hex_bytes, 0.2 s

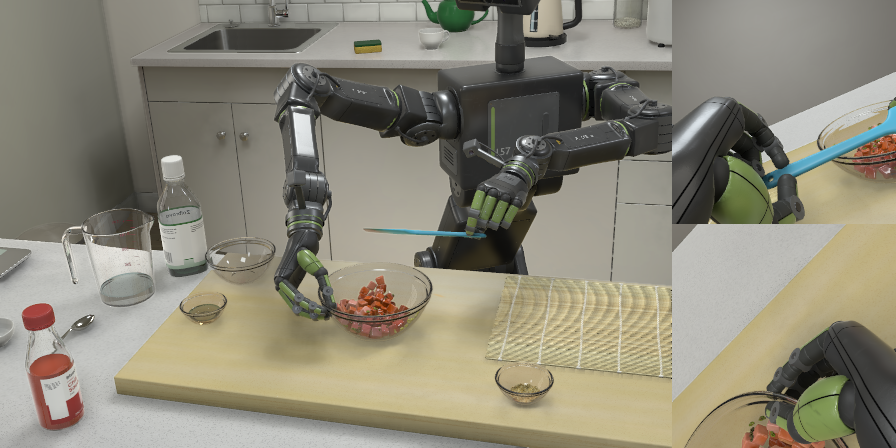R -64 681 1215, 58 48 -66, -82 40 -42, 1, tips 15 37 124, 22 54 125, 3 52 126, -13 50 121, -28 50 110. L 180 630 1322, -49 74 -47, 22 63 75, 1, tips 19 -34 106, 19 -55 109, 7 -45 63, -10 -43 56, -22 -41 51. Camera 779, -3 41 91, 100 7 0

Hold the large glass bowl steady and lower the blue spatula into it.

800800800800800800FFF80080080080080080080080080080080080080080080078A74B860982781831FFF8107E57E680A81B7E6800800800800800800800800800
